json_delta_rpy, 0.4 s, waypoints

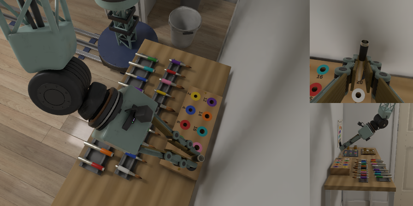R 795 650 935, 1 80 -60, 100 -1 0, 14. Camera 882 596 1427, -36 -15 -92, -37 93 -1

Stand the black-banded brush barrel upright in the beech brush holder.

{"arm": {"position": {"x": 3.7, "y": 9.5, "z": -11.2}, "rotation": {"roll": 11.8, "pitch": -0.6, "yaw": -0.3}, "grip": 0.00}}
